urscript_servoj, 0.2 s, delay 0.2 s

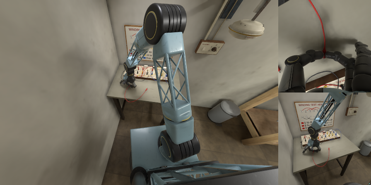R joints -10 37 11 111 -8 27 -22, 666 221 22, 8 8 -99, 67 73 11, 3, tips 0 -15 156, 30 102 173, 0 11 158, -30 102 174. Torso joints 445. Base. Camera 13 196 786, 58 -7 -81, -12 -99 0
servoj([-0.1676, 0.6446, 0.2003, 1.9329, -0.1448, 0.4793, -0.3841])
rq_move(251)
set_thumb([0.000, -0.015, 0.156])
set_index([0.030, 0.102, 0.173])
set_middle([0.000, 0.011, 0.158])
set_ring([-0.030, 0.102, 0.174])
set_torso([0.445])
set_base([0.000, 0.000, 0.0000])

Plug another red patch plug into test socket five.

servoj([0.0412, 0.6282, 0.3462, 1.9015, 0.1249, 0.5315, -0.8714])
rq_move(255)
set_thumb([0.000, -0.002, 0.150])
set_index([0.030, 0.098, 0.175])
set_middle([0.000, -0.010, 0.146])
set_ring([-0.030, 0.098, 0.175])
